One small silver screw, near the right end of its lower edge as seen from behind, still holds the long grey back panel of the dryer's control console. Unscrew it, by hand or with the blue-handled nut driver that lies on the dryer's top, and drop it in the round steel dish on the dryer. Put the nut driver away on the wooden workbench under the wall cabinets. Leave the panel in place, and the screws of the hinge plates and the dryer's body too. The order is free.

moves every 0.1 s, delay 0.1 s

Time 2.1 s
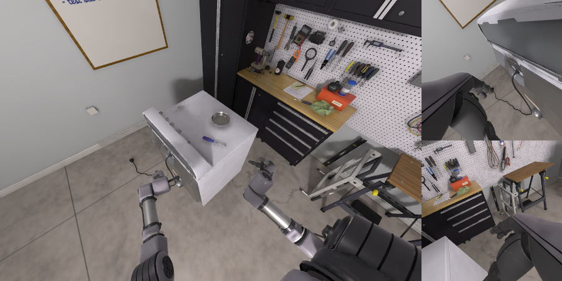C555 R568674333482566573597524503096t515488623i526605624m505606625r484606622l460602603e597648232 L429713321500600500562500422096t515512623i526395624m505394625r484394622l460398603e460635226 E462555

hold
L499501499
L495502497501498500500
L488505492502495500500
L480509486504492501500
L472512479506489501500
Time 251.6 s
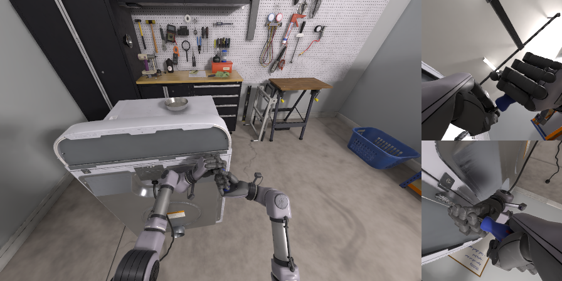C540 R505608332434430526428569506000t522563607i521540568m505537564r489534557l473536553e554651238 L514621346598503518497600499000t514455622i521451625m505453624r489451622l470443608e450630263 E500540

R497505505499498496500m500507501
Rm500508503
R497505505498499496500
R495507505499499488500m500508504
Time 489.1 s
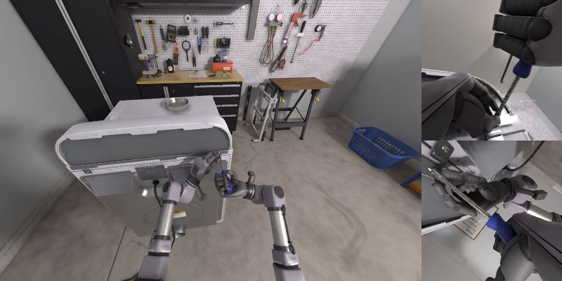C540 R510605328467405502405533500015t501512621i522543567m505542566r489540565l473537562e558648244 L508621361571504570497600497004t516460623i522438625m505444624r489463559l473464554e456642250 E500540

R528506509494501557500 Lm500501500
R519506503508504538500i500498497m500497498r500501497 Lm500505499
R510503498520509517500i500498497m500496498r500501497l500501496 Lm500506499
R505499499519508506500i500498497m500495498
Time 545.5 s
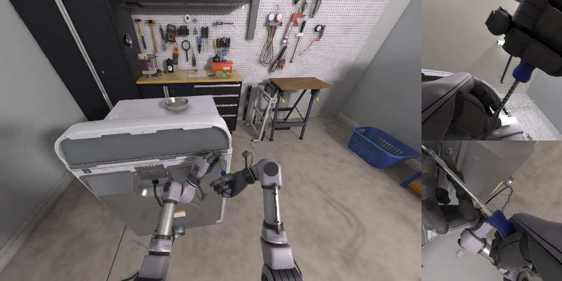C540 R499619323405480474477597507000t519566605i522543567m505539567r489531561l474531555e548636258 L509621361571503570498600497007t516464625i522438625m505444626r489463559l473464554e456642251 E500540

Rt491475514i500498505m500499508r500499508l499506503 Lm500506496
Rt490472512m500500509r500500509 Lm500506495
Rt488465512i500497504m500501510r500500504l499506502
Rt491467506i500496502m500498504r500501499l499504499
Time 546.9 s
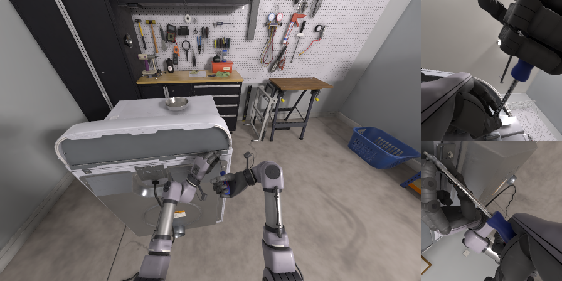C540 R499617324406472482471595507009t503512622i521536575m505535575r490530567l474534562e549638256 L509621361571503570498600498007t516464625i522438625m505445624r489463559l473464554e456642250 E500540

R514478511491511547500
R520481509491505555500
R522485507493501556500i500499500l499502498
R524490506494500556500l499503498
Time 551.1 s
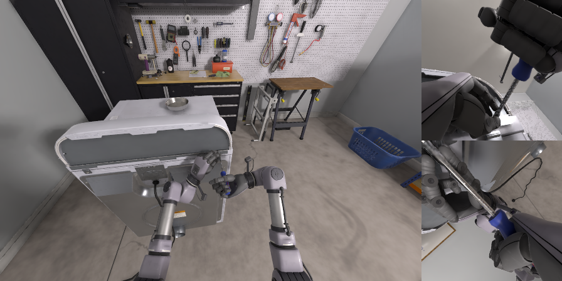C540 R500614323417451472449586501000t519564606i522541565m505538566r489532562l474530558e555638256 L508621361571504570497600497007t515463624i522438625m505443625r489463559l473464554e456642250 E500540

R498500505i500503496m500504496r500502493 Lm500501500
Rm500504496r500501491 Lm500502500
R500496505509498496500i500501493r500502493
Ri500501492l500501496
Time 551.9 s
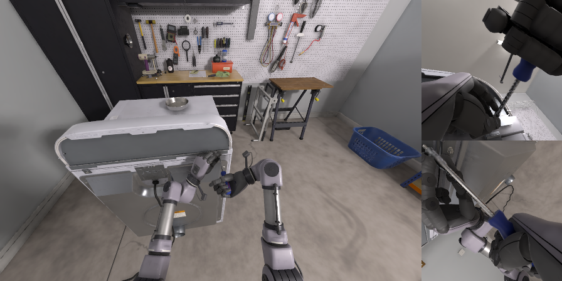C540 R499619323406478475476597507000t519564608i522541566m505537567r489532563l475530556e549637257 L508621361571504570497600497006t515463624i522438625m505444626r489463559l473464554e456642250 E500540

R499495504t490466512i500497504m500500509r500499507
Rt492466506i500500507m500499504r500500507l499503496
Rt494471502i500502508m500499500r500501500
Rt496480499i500502502m500499498r500501496
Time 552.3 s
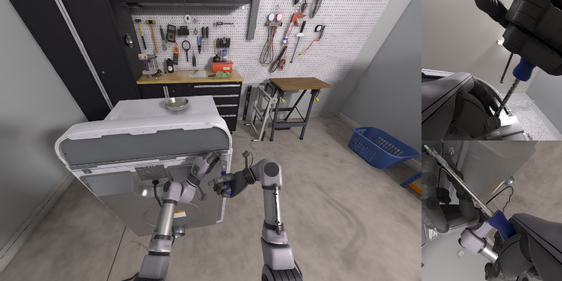C540 R499619323406479474477597508000t508525624i521536571m505535577r490529570l475528556e549637257 L508621361571504570497600497006t515463624i522438625m505444626r489463559l473464554e456642250 E500540

Rt498492499i500501498
hold
Rt500501500r500500499
Rr500500498
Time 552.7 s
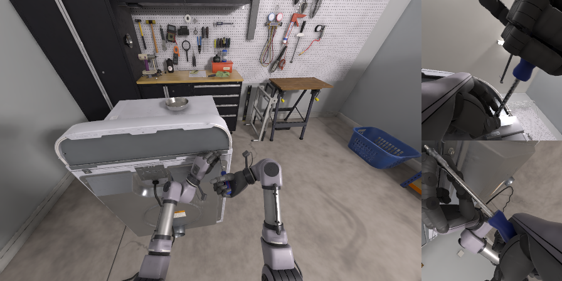C540 R499619323406479474477597508013t504508623i521538572m505534575r490530566l475528556e549637257 L508621361571504570497600497006t515463624i522438625m505444626r489463559l473464554e456642250 E500540

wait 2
R500491508503505506500r500501499
R502486511499514516500r500501500
R508482512494515532500
R515479510491512547500r500501502l499503496 Lm500499500
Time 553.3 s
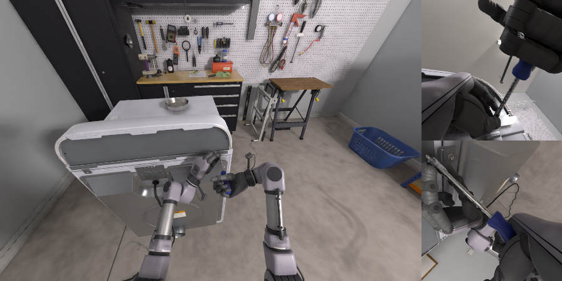C540 R499616325406468486467594507013t504508623i521538572m505534575r490531565l475529555e551640253 L508621361571504570497600497006t515463624i522438625m505445626r489463559l473464554e456642250 E500540

R521481508490506554500r500500501l499502495
R523485506492501556500 Lm500500499
R524490505493500556500l500501496
R525495505493500556500 Lm500501500
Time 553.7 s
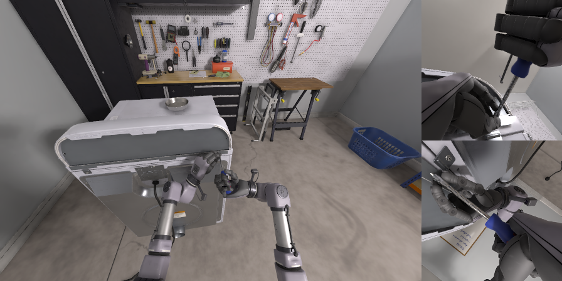C540 R508606328451413503413549502013t504508623i521538572m505534575r490531566l474530552e559648243 L509621361571504570497600497006t515463624i522438625m505444625r489463559l473464554e456642250 E500540

R525500505494500557500
R524502504496500554500
R517501501508503538500 Lm500502500
R508497497519508519500
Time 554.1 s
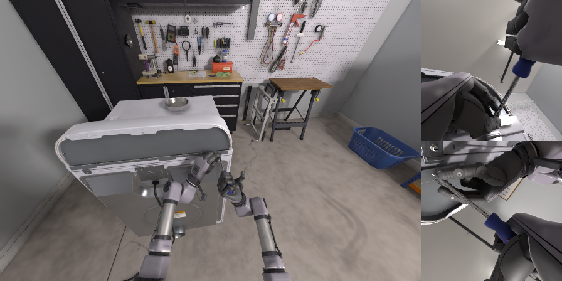C540 R521606329527405514404473500013t504508623i521538572m505534575r490531566l474530551e550649242 L509621361571504570497600497007t515463624i522438625m505444625r489463559l473464554e456642250 E500540

R504494498520509507500
R503492500516507503500r500499499 Lm500501499
R503490502512506502500 Lm500501498
Rr500499499
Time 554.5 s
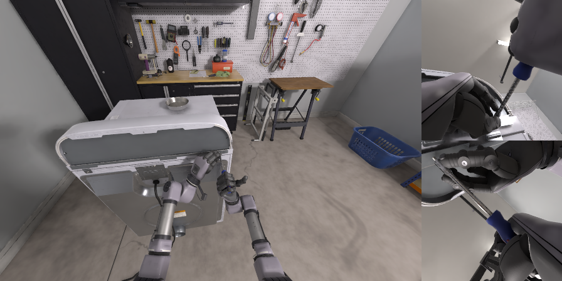C540 R523607327542409498409458501013t504508623i521538572m505534575r490531566l475529556e547642251 L508621361571504570497600497006t515463624i522438625m505444626r489463559l473464554e456642251 E500540

Lm500501498
hold
Rt500501501i500501494m500502494r500504496l499504500
Rt503517500m500502493l499505502
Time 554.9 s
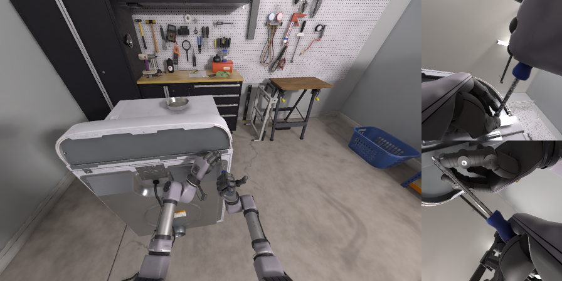C540 R523607327542409498409458500013t504508623i521538572m505534574r490530565l475529556e547642251 L508621361571504570497600497006t515462624i522438625m505444624r489463559l473464554e456642251 E500540

Rt506530500i500502494m500502494r500504497l499506502
Rt508537495i500502494m500503494r500504497l499506502
Rt509538489i500502494l499504499
Rt510537482m500503495r500503496l499502497
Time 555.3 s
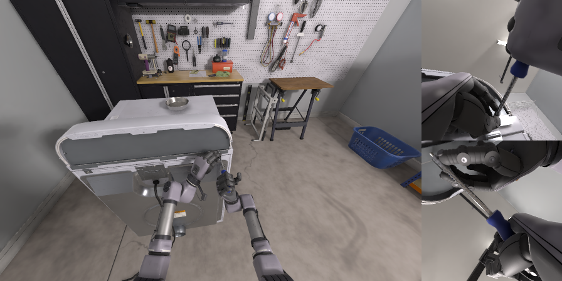C540 R523607327544410497410456499000t511542621i521539566m505537567r489534564l474534563e547641252 L508621361571504570497600497005t515462624i522438625m505444624r489463559l473464554e456642251 E500540

Rt510531479i500502495m500503495r500503494
Rt508525480i500503495m500503495r500502493
Rt507523480m500503494r500502492
Rt507522480
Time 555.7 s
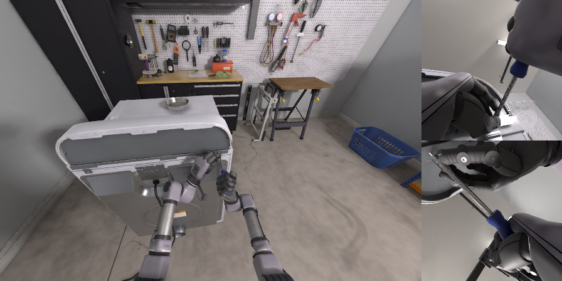C540 R523607327544410496410456499000t517561611i521540565m505538566r489534562l474535562e547641252 L508621361571504570497600497005t515462624i522438625m505444624r489463559l473464554e456642251 E500540

Rt507521481m500502494
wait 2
R495489502512506480500
R485487501515505460500
R481490501516504450500 Lm500500502
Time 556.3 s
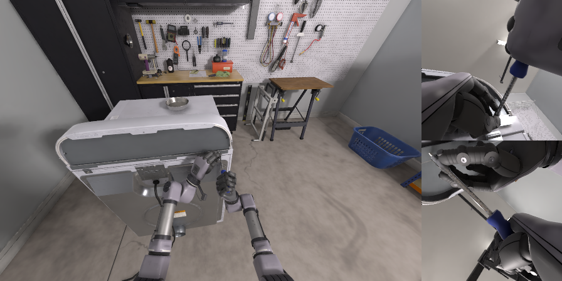C540 R521606326535407494406465498000t518563608i521540565m505538566r489534560l474535562e549642252 L508621361571504570497600497005t516462624i522438625m505445624r489463559l473464554e456642251 E500540

R480493501516504450500 Lm500499503
R478498501516503449500t507520481i500502499m500503499r500504499 Lm500500503
R478503501516502448500i500504498m500505499r500505499 Lm500500502
R480508503516502448500t506521481m500506500r499506501 Lm500500502
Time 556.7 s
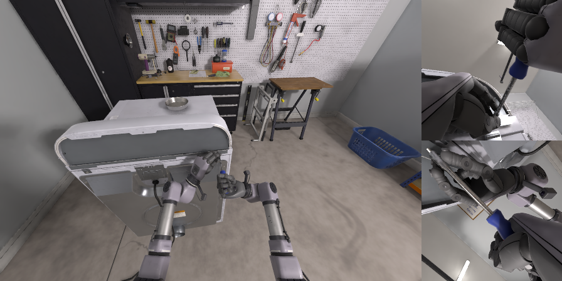C540 R510606324468407483406533497000t519563608i521540565m505536565r489534559l474534561e558643251 L508621361571504570497600497006t515462624i522438625m505444626r489463559l473464554e456642250 E500540

R484511504516502447500t506520481r499507502 Lm500501500
R487514505516502447500i500504497m500506500r499506501 Lm500502498
R488515506514500451500i500504497m500506500r500504496l500501498
R492508507511499467500i500503496r500502494
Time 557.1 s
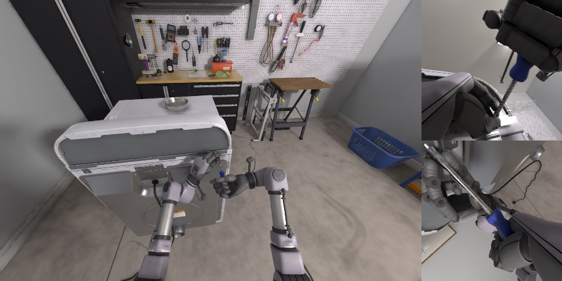C540 R501614323416453474450587503000t519564606i521540565m505538565r489536564l473536561e555639255 L508621361571504570498600497006t515463624i522438625m505444627r489463559l473464554e455642250 E500540

R497499507509498484500 Lm500501498
Ri500502499m500502499r500501495 Lm500501497
Ri500503498m500503497r500502492l500502499 Lm500502497
Rt500503501i500497504m500498506r500499499 Lm500503498
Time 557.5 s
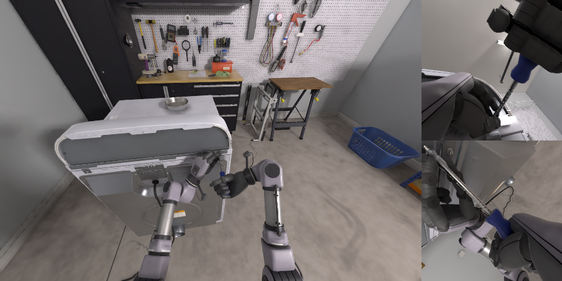C540 R499619323405479475476597508000t519565605i521540564m505538565r489536562l473536560e549637257 L508621361571504570497600497007t515463624i522438625m505443625r489463559l473464554e456642251 E500540

Rt492471515m500499509r500497502l499502498 Lm500505499
Rt492468515i500498505m500501511r500498505l499503498 Lm500506500
Rt491466511i500498506m500502511r500499507
Rt493468505i500499506m500499503r500500506
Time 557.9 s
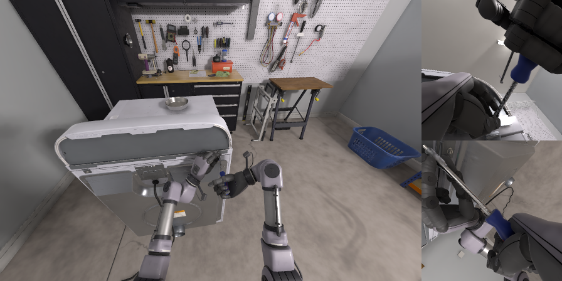C540 R499619323405480475477597508000t513543619i521538569m505537573r489534566l473536560e549637257 L508621361571504570497600497007t515463624i522438625m505444625r489463559l473464554e456642251 E500540

Rt495476502i500499506m500498498r500500503 Lm500500499
Ri500498504m500498495r500501497
Ri500497501r500501493 Lm500500498
Ri500497496r500500491 Lm500502498
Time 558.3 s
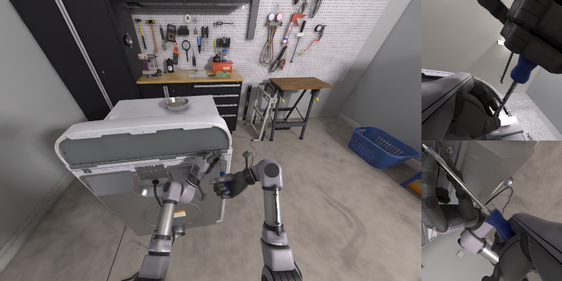C540 R499619323405480475477597508011t506511624i521536576m505536575r489534571l473537560e549637257 L508621361571504570497600497007t515463624i522438625m505443625r489463559l473464554e456642251 E500540

Lm500503499
Ri500502496r500499500 Lm500504500
Ri500503497
Ri500504498r500499502
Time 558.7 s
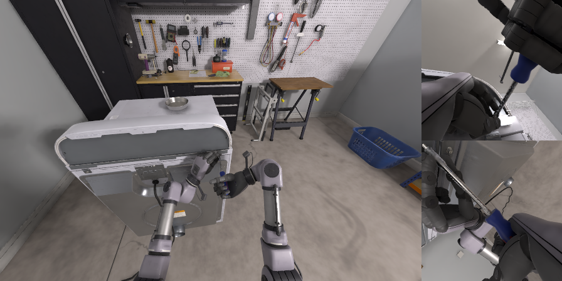C540 R499619323405480475477597508011t506509624i521534573m505536573r489535566l473536560e549637257 L508621361571504570497600497007t515463624i522438625m505443625r489463559l473464554e456642251 E500540

R498494508506497500500i500503499 Lm500501500
R499491511503505507500r500499499 Lm500502499
R502486514499512517500i500498502r500500497
R509482515494513532500 Lm500503498
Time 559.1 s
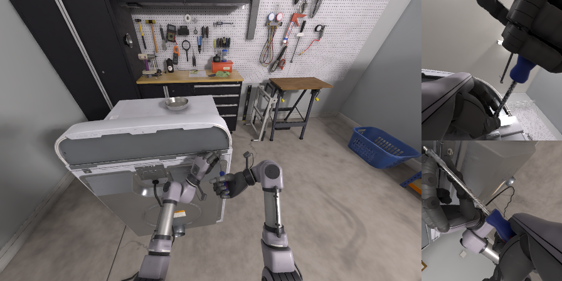C540 R499618323405476480473596508014t506509624i521539571m505536573r489534568l473536560e549639255 L508621361571504570497600497007t515463624i522438625m505444626r489463559l473464554e456642251 E500540

R516479514490511546500i500496501 Lm500503497
R521480512491506554500i500495499r500500499 Lm500504497
R523483509493501557500i500494496l499503499
R525490509495500556500i500495494
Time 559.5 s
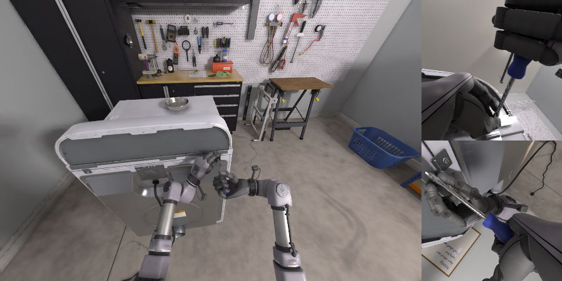C540 R505609327434425502425566503012t506509624i521536575m505536573r489534566l473537559e558648244 L509621361571504570497600497007t515463624i522438625m505444625r489463559l473464554e456642251 E500540

R527493508495501556500i500497492
R527498507495502556500i500501493l499503498
R525501507497502554500i500503496r500500501
R517501502509505537500i500505500
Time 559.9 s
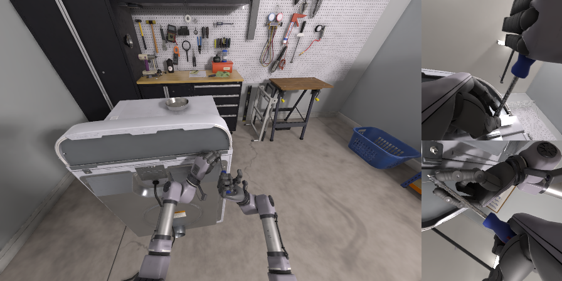C540 R518605329509401514400491499011t506509624i521533569m505536573r489535566l473537560e553650241 L508621361571504570497600497006t516463624i522438625m505444624r489463559l473464554e456642250 E500540

R509496498520510518500i500505505l499503497
R505494499521511507500i500504508
R503492501517509503500
Ri500497500r500501498
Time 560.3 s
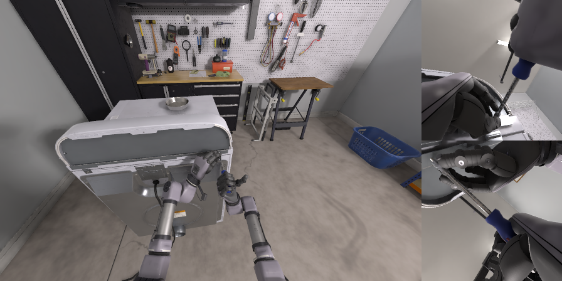C540 R523607327542409500409458500014t506509624i521539572m505536573r489534568l473539565e547643249 L508621361571504570497600497006t515463624i522438625m505445624r489463559l473464554e456642251 E500540

Ri500495497r500501497 Lm500500502
R502493507i500494496r500502496l499503495 Lm500499503
Ri500494495r500502496l499503496 Lm500500503
Rt499496500i500500492m500502494r500501492l500497494
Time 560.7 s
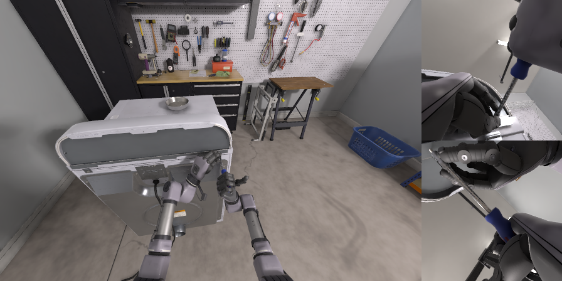C540 R523606326543410496410457499012t506508624i521535572m505536573r489534567l473538563e547642252 L508621361571504570497600497005t516462624i522438625m505443626r489463559l473464554e456642251 E500540

Rt502509500r500500490l500500492 Lm500503499
Rt505527500i500502496m500502494 Lm500504497
Rt507536498m500502494l500501494
Rt509539491m500502493
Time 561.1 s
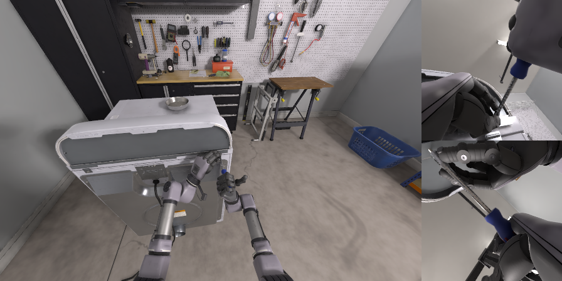C540 R523606326543410496410457499003t507518624i521535565m505537569r489532561l473536560e547642252 L508621361571504570497600497005t516461624i522438625m505443627r489463559l473464554e456642251 E500540

Rt510539482
Rt510536477
Rt509529476m500504496
Rt508526477l500502495
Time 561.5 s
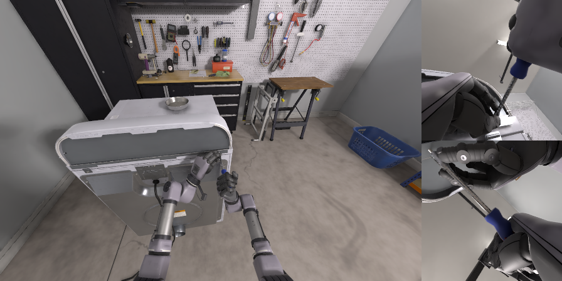C540 R523606326543410496410457499000t516557614i521538565m505537566r489532560l473536558e547642252 L508621361571504570497600497005t516461624i522438625m505443627r489463559l473464554e456642251 E500540

Rt507524478m500504497
Rt507523479l500501494
hold
hold
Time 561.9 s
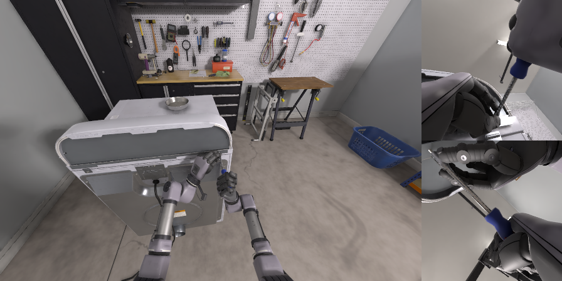C540 R523606326543410496410457499000t518562608i521539565m505537566r489532560l473536556e547642252 L508621361571504570497600497005t516461624i522438625m505443627r489463559l473464554e456642251 E500540

R491490505512506476500
R481488504515505456500
R487490505513505464500
hold
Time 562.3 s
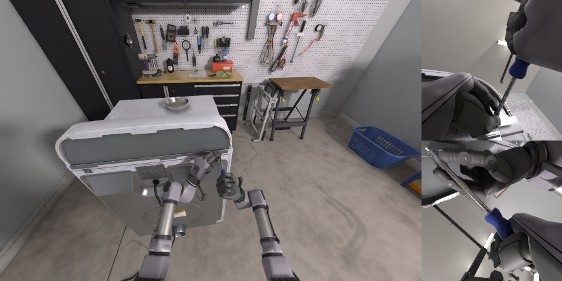C540 R517605325508401490400492497000t518562608i521538565m505537566r489533560l473536555e552643251 L508621361571504570497600497005t516461624i522438625m505444626r489463559l473464554e456642251 E500540

R498493507509504497500 Lm500501499
Lm500502498
Lm500502497
R498494507509503495500 Lm500503497
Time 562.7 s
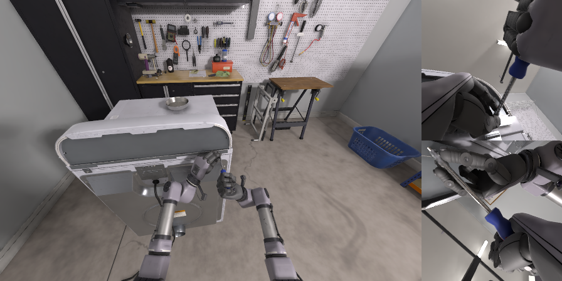C540 R516605325503401489400497498000t518562607i521538565m505537566r489532560l473536554e554644250 L509621361571504570497600497005t516461624i522438625m505443625r489463559l473464554e456642251 E500540

R488496505513503475500 Lm500504497
R480498504515502457500 Lm500505498
R485498506513502465500t507522480
R493497508510502483500m500505499
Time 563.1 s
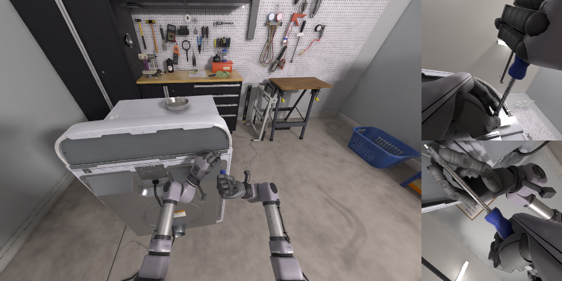C540 R510606323468407483406533497000t519562607i521538565m505537566r489532558l473536552e557644250 L508621361571504570497600497006t515462624i522438625m505444624r489463559l473464554e456642251 E500540

Rm500505499
R500495508509503497500
hold
hold
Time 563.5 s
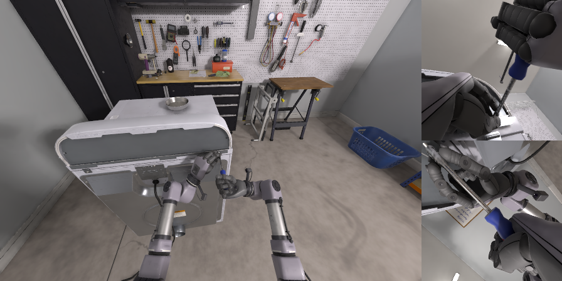C540 R509606323463409482407538497000t519562607i521538565m505537566r489532558l473536552e558643250 L509621361571504570497600497006t515462624i522438625m505444625r489463559l473464554e456642251 E500540

R490502507512501473500
R482508506515501453500
R488506507513502462500
R496500509511503482500m500504498
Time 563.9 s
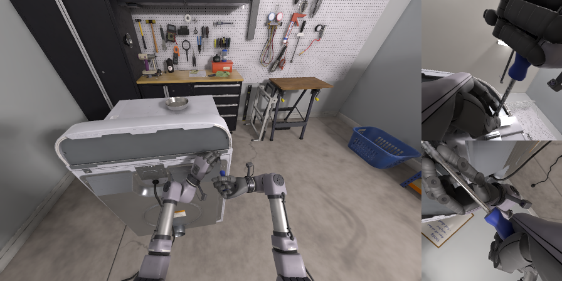C540 R503610322433429477428569499000t519562607i521538565m505536566r489532559l473536552e558642252 L508621361571504570497600497006t515462624i522438625m505444624r489463559l473464554e456642251 E500540

Rm500505498 Lm500501502
hold
R496497508508498494500m500505499 Lm500502502
R492506507511497474500m500506500 Lm500503500
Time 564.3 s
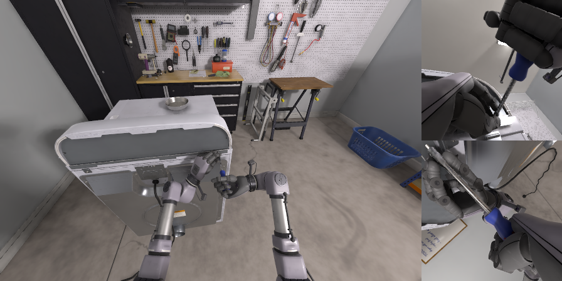C540 R503611323427435478433574503000t519562607i521538564m505537565r489533560l473536552e558642252 L508621361571504570497600497006t515462624i522438625m505444626r489463559l473464554e456642251 E500540

R488514507513497456500 Lm500503499
R491510508511497465500 Lm500503498
R496501509509497483500
hold
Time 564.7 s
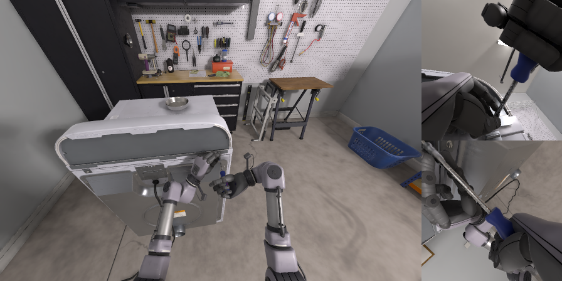C540 R499617322408471474468595506000t519563607i521538565m505537566r489532558l473536551e551638256 L508621361571504570497600497006t515463624i522438625m505444626r489463559l473464554e456642251 E500540

Lm500500498
R499495509507498498500
R499495511506503498500 Lm500501497
R500496514504508497500 Lm500503498
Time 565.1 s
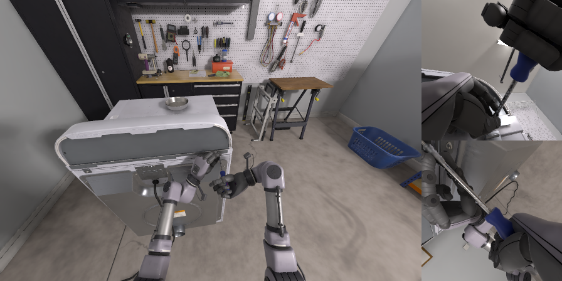C540 R499617322407471475469595506000t519563607i521538565m505537566r489532558l473536551e551638256 L508621361571504570497600497006t515462624i522438625m505443625r489463559l473464554e456642251 E500540

R501496515504512497500 Lm500504499
R503496515504514497500 Lm500505500
R504497514504515498500m500504497
R505496513503515499500m500503496
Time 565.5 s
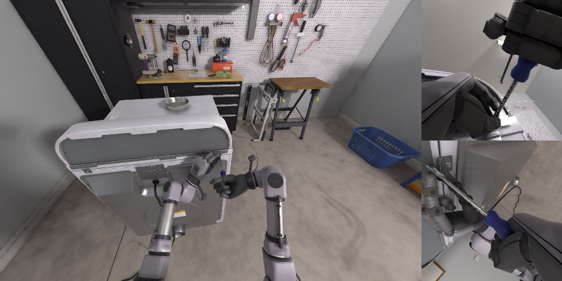C540 R500617325404473495473595511000t519563606i521539565m505539565r489533558l473536551e549642252 L508621361571504570497600497006t515463624i522438625m505444625r489463559l473464554e456642251 E500540

R505496511503510499500m500503495
hold
hold
R504499506503500497500
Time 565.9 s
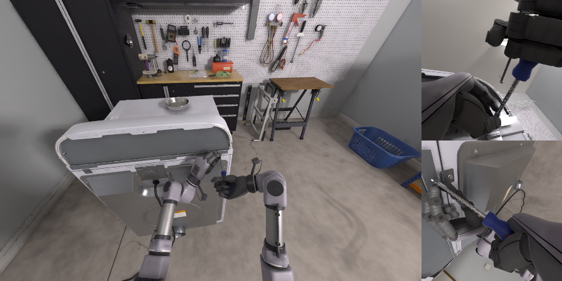C540 R500616327404473505474595515000t519564606i521539565m505539564r489533557l473536552e547645248 L509621361571504570497600497006t516463624i522438625m505444626r489463559l473464554e456642251 E500540

R503500505503501495500
R503500505503501494500
R503500504503501494500
R504500504502501495500
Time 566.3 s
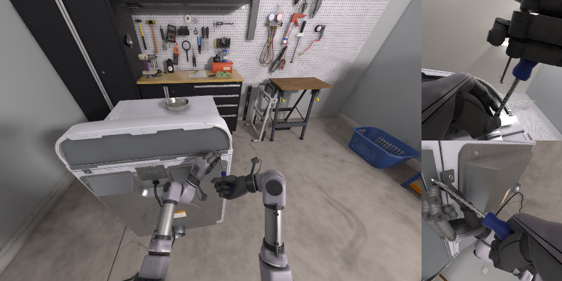C540 R500617327403477505478596516000t519563606i521539565m505538565r489533558l473535552e546644248 L508621361571504570497600497006t516463624i522438625m505445626r489463559l473464554e456642250 E500540

R503499504
hold
hold
R503497504501501506500
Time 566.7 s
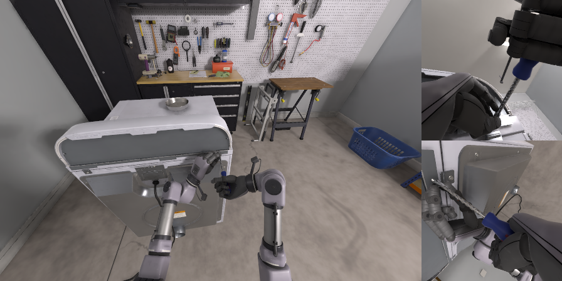C540 R500617327402479505480597516000t519563606i521539565m505538565r489533558l473535552e545644248 L508621361571504570497600497006t516463624i522438625m505445626r489463559l473464554e456642250 E500540

R503495504500501512500
R503495504500501510500
hold
hold
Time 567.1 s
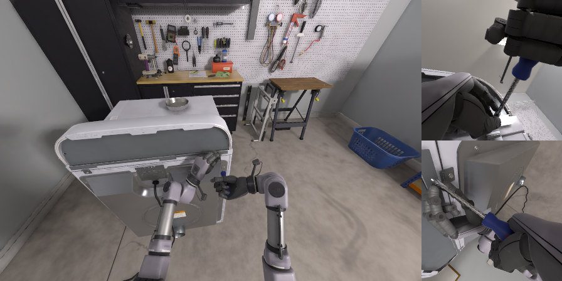C540 R500616327406467505468594514000t519563606i521539565m505538565r489533558l473535552e548646247 L508621361571504570497600497006t515463624i522438625m505445626r489463559l473464554e456642250 E500540

hold
R502499503
hold
R502499502
hold
R503500501
hold
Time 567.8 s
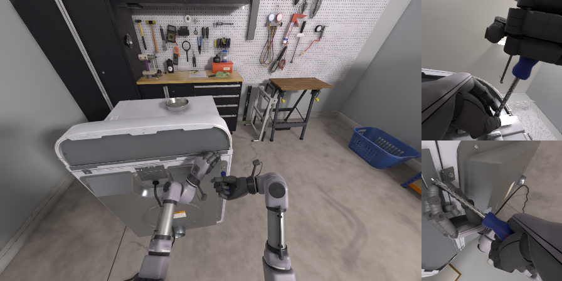C540 R500616326406467505468594514000t519563606i521539565m505538565r489533558l473535552e548646246 L508621361571504570497600497006t516463624i522438625m505445626r489463559l473464554e456642250 E500540

hold
R502499500
hold
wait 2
L497499499
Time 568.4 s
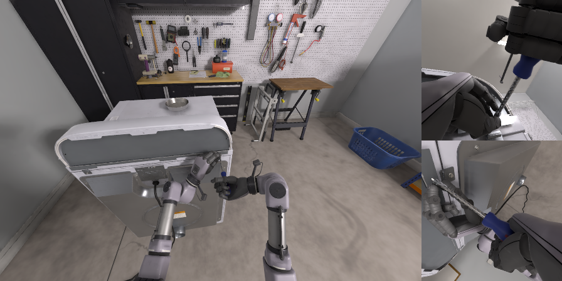C540 R500616326406467505468594514000t519563606i521539565m505538565r489533558l473535552e549646246 L508621361571504570497600497006t516463624i522438625m505446625r489463559l473464554e456642250 E500540

L492499498
L489499497
L489500497m500497501
L493501498
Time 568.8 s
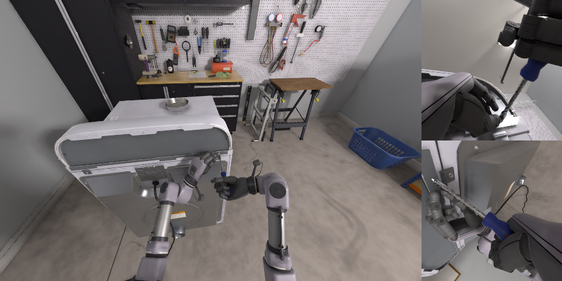C540 R501616326406467505468594514000t519563606i521539565m505538565r489533558l473535552e549646246 L505620360571504570497600498001t516459623i522438625m505448624r489463559l473464554e454643249 E500540

hold
hold
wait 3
L500500499
L499501497
